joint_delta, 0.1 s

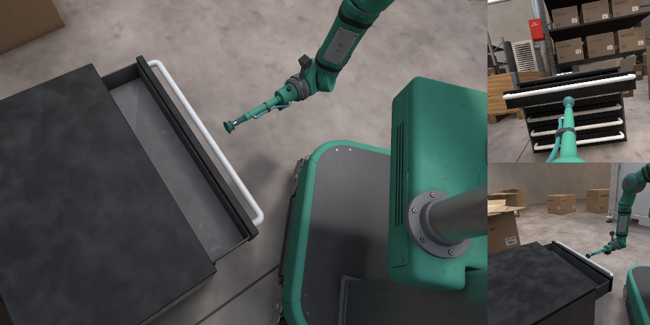R joints -39 92 15 72 48 110 -34, 170 482 353, -72 69 0, 69 72 0, 40. Torso joints 287. Camera -203 449 1067, 38 -3 -92, 20 -97 11

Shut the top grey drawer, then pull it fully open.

R498502504502513498494500
